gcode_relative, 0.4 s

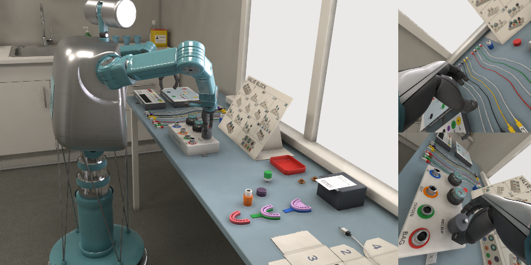R 478 -169 91, 0 0 -100, 54 84 0, 53, tips 15 13 125, 24 80 125, 7 81 125. L 451 309 165, 0 0 -100, -100 0 0, 54, tips 15 -12 124, 24 -81 125, 6 -81 125. Base. Camera -183 -1688 716, 35 86 -36, 93 -37 3

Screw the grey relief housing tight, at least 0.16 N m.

T1 G91 G1 X0.4 Y1.0 Z0.3 A0.0 B0.0 C21.6 S52.7
T2 G91 G1 X0.0 Y0.0 Z0.0 A0.0 B0.0 C0.0 S53.9
